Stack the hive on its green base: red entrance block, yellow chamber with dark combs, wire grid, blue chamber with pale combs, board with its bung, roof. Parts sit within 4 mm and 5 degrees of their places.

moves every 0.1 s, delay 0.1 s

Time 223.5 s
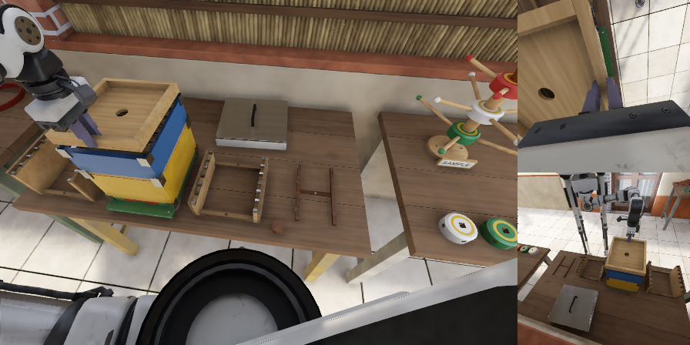C555 R403601339502600495486496401013e404557252 E485554

R498503501502500500500
R500503503502499500500
R502503503
R502505503503500500500
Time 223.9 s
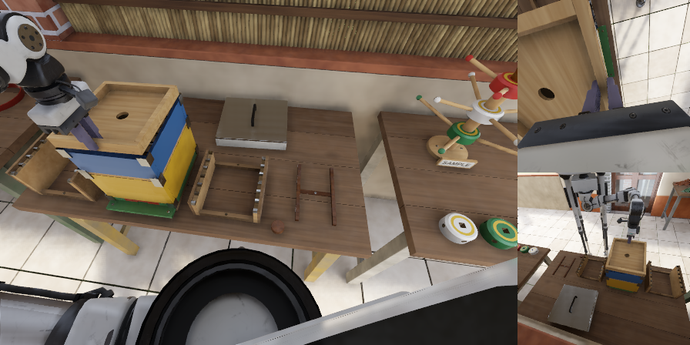C555 R402603340503600496487496401013e404558253 E485554

R501505501504501500500
R499504501
R498501501502501500500
R498502500503501500500
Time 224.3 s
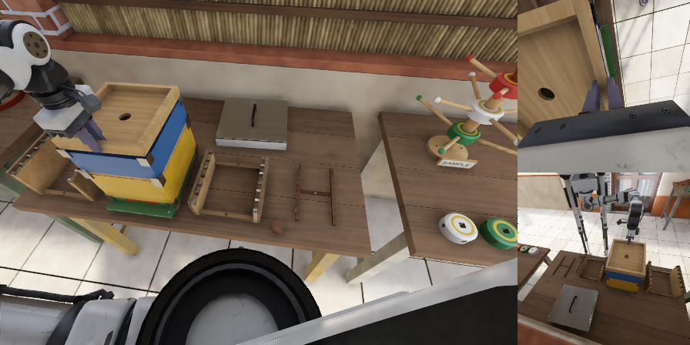C555 R403605340503600498487498401013e404560252 E485554

R499503499504501501500
R500503499503500502500
R501502499502499502500
R501503500
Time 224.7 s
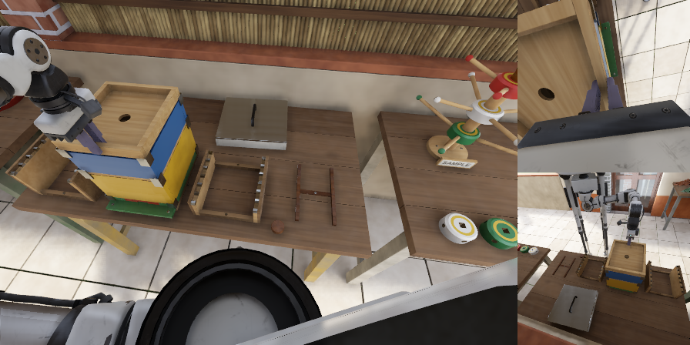C555 R402607340501600500486500401013e404561250 E485554

R500504500502500500500
R500503500
hold
hold
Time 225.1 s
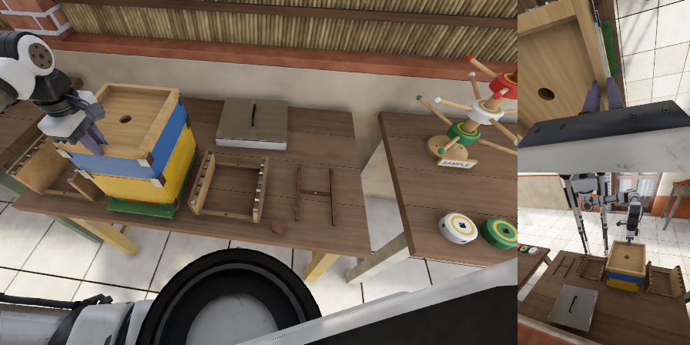C555 R402608340500600501487501401013e403561249 E485554

R499502500500500500512
hold
hold
hold
R500501500
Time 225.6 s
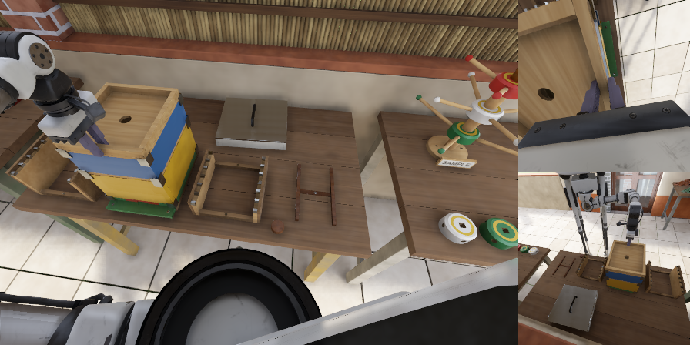C555 R402609340500600501487501401025e403562249 E485554

hold
R500496500
R500490500
R502478500
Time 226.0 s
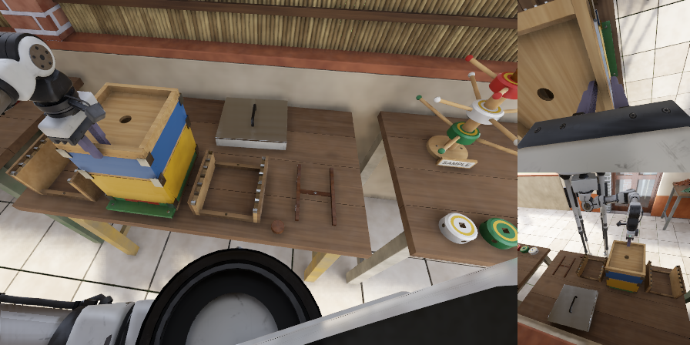C555 R402608340500600501487501401025e403561249 E485554

R505466499
R515467497
R531480494
R545494492
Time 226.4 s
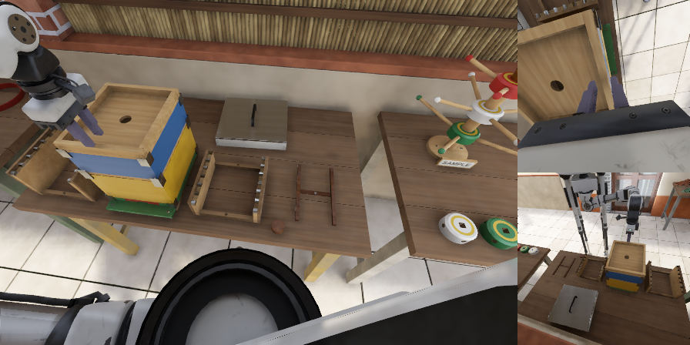C555 R406596339500600501487501401025e405555249 E485554

R551502491
R554507490499500500530
R554510490
R553514491
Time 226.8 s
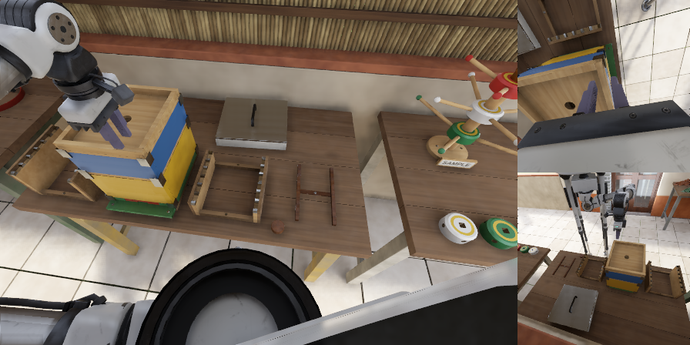C555 R428597335500600501487501401026e405553249 E485554

R551519491
R548524491
R546529492
R544532493
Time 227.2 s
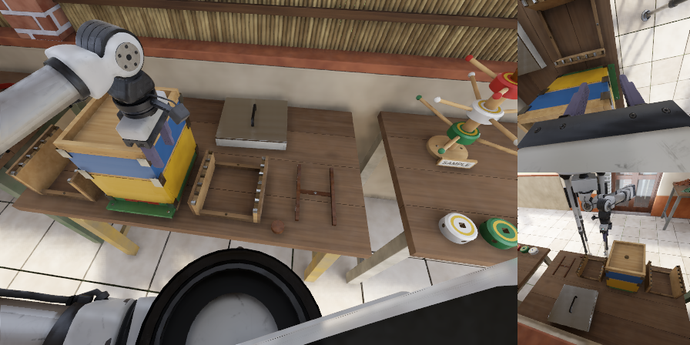C555 R449605332500600501487501401055e405554253 E485554

R544533493
R543533492
R543533492
R543533492
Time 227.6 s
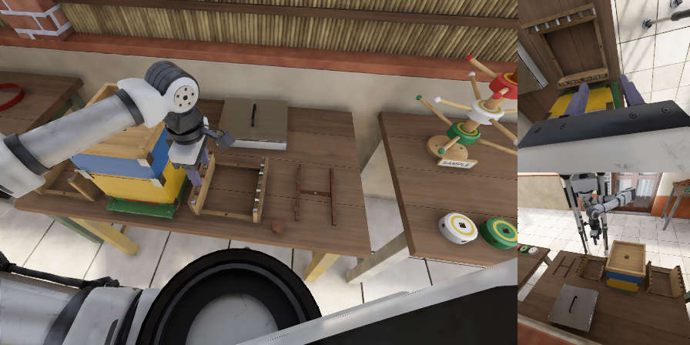C555 R467619328500600500487500401055e406558263 E485554

R543533493
R543533493
R543533492
R543533492
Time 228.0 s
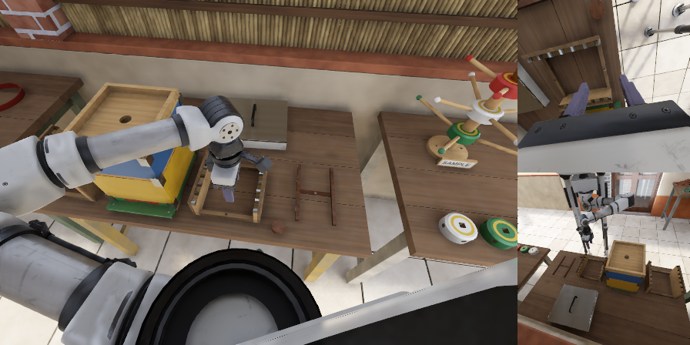C555 R485633325500600500487500401055e410562279 E485554

R544533493
R543533492500501499500
R542533492
R536534492
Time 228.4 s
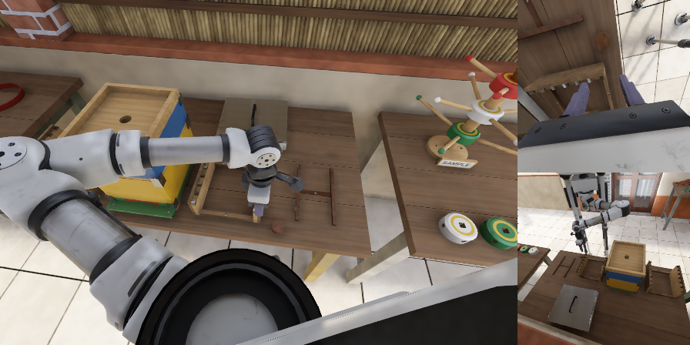C555 R503647322500600500486500401055e419570299 E485554

R526536494
R514532496
R505521498e506519505
R501510499e500509500
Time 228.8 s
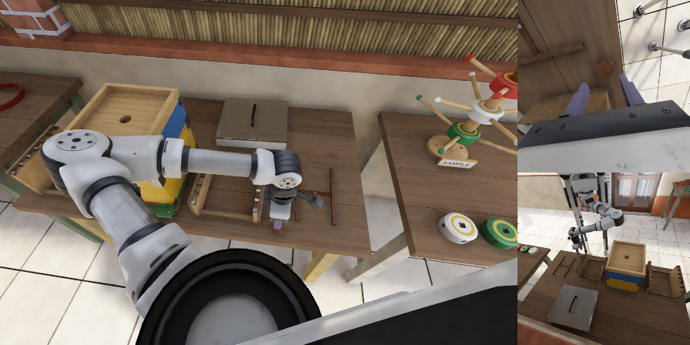C555 R512661319500600500486500401055e425579307 E485554

Re499502499
hold
hold
hold
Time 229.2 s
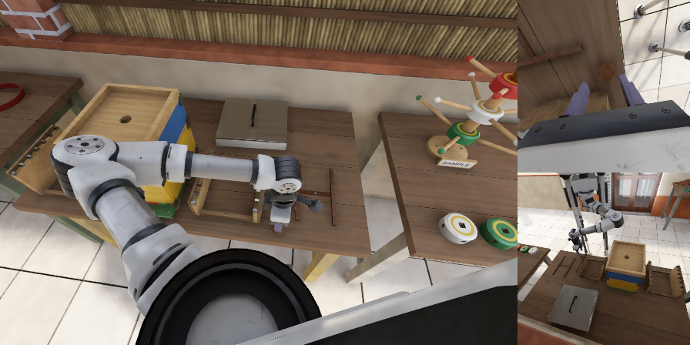C555 R512663319500600500486500401055e425580307 E485554

hold
R500506500
R500513499
R501520499
R501524499
R500523499
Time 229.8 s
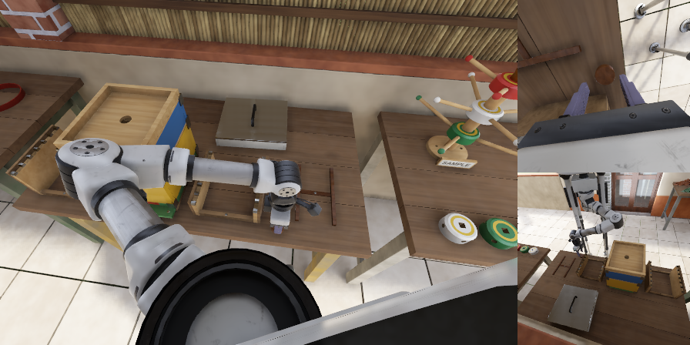C555 R513669319500600500486500401055e426584307 E485554

R500519499
R500512500
R500507500
hold
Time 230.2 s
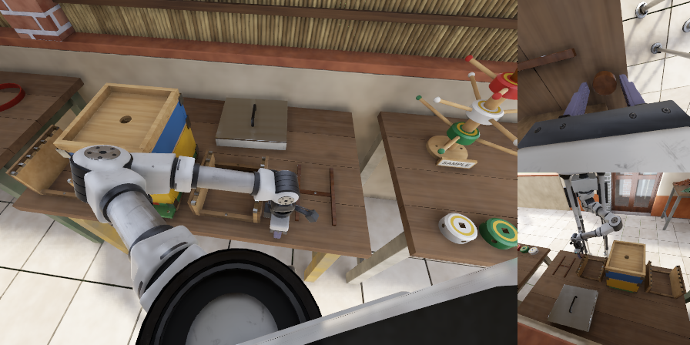C555 R512676318500600500486500401055e427587308 E485554

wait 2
R500500500500500500460
R500500500500500500460
R500500500500500500460
R500500500500500500460
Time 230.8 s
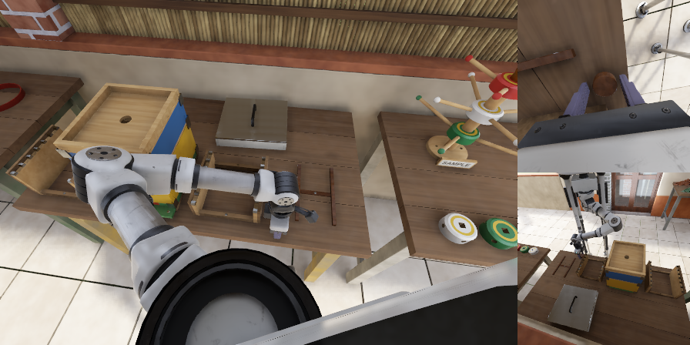C555 R512676318500600500486500401045e427588308 E485554

R500500500500500500460
hold
R500497500
R500491500
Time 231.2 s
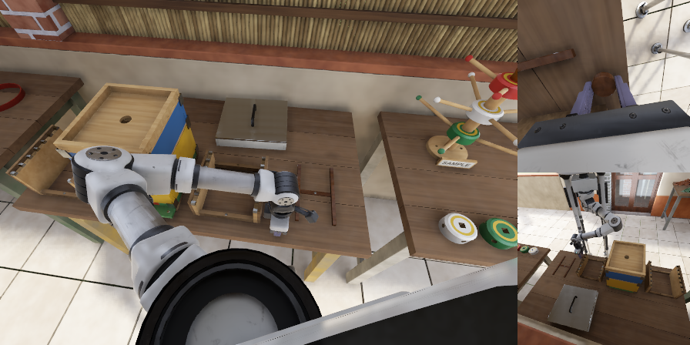C555 R513676318500600500486500401039e427587308 E485554

R500482500
R500473500e497487498
R500469500e496486497
R500470499
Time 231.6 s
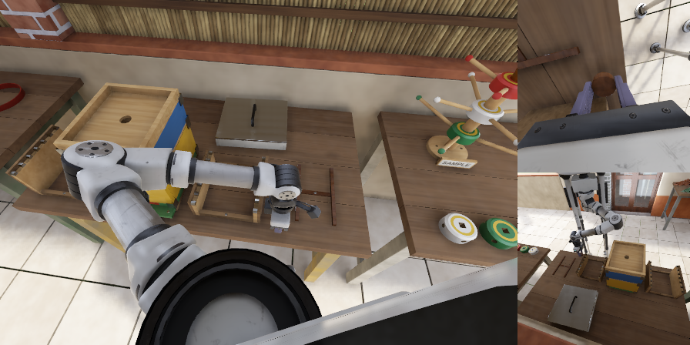C555 R513665319500600500486500401039e426582307 E485554

R500478500
R500488500
hold
hold
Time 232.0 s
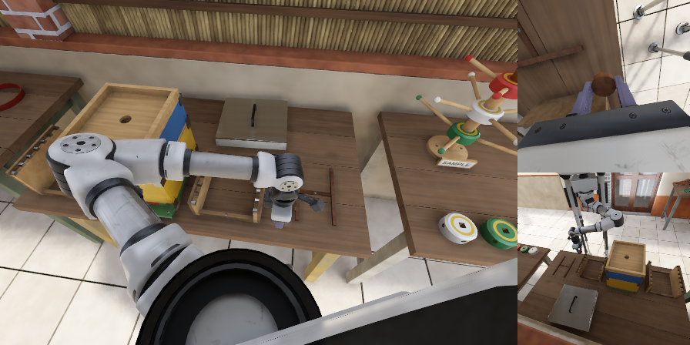C555 R513659318500600500486500401039e425579306 E485554

R500500500
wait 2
B504501495
B514501482
B527501464
B538501450
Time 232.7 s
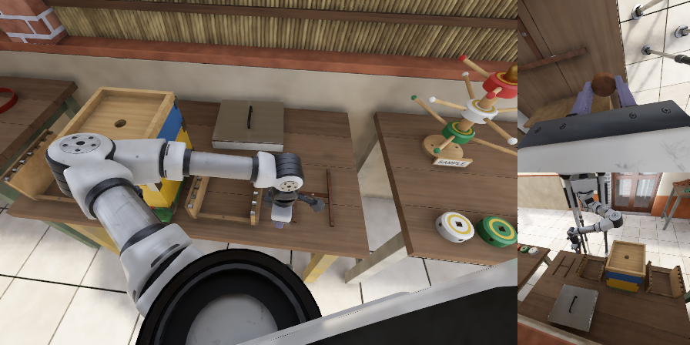C555 R513659319500600501486501401039e425579307 E485554

B542502445
B538502450
B526502464
B512501484
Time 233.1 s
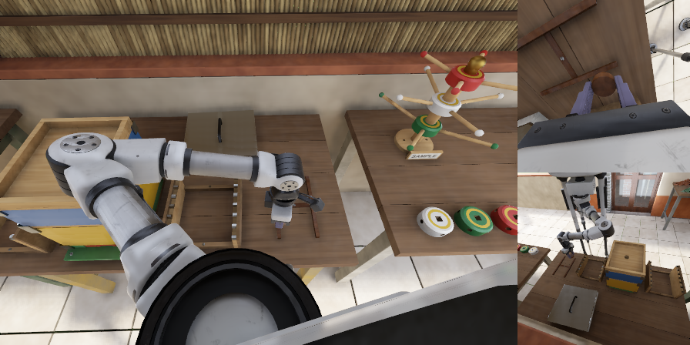C555 R513659318500600500486500401039e425578306 E485555

hold
hold
hold
hold
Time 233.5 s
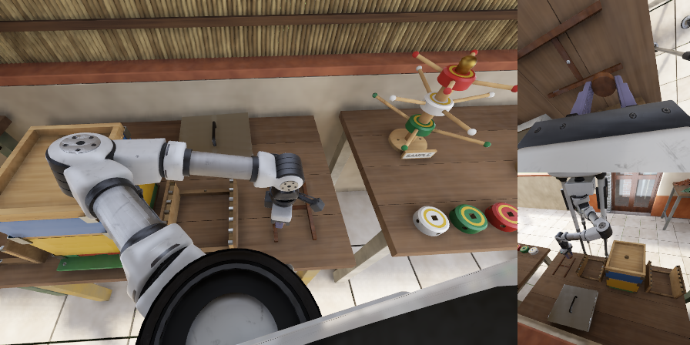C555 R513659319500600500486500401039e425579306 E485554

hold
hold
R493495501
R485489504500500501500
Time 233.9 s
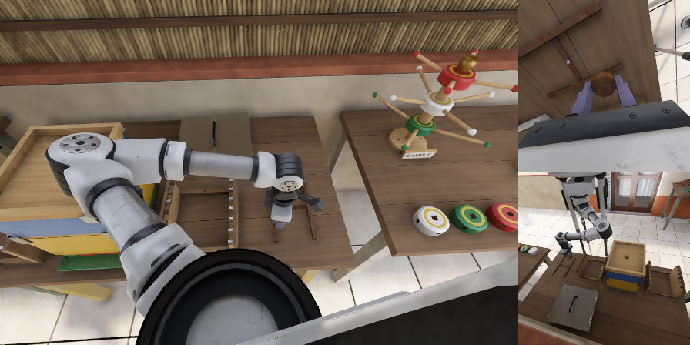C555 R512659319500600500486500401039e424578305 E485554

R472479506500500502500
R462472507500500503500
R456467508500500503500
R454466507500500503500
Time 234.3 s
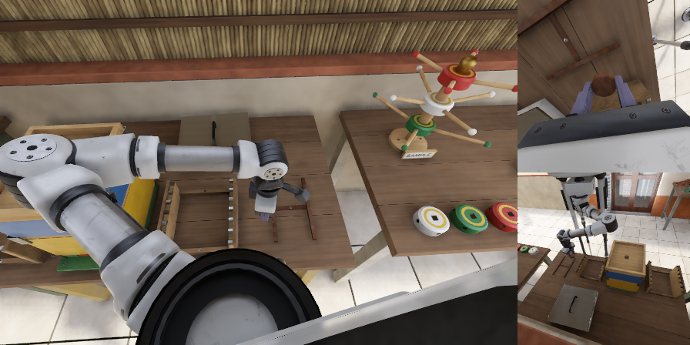C555 R497648322497600501486500401039e416567293 E485554

R453466506500500503500
R453467505501500504500
R453467504501500504500e487480454
R454466502500500504500
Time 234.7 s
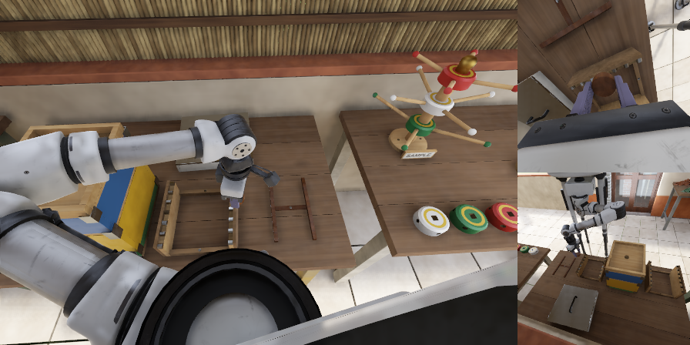C555 R478634324493600502486501401039e408557273 E485554

R453466501500500503500
R453466501500500503500
R453467501500500503500
R453467501500500504500
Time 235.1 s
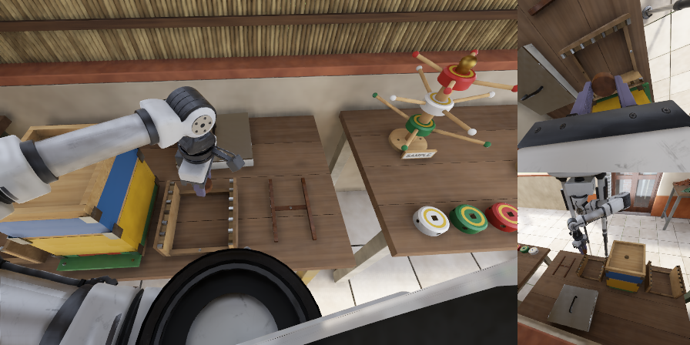C555 R458619325489599502485500401039e406550255 E485554

R454467501500500504500
R454466501500500504500
R453466501500499503500
R452467502501499503500
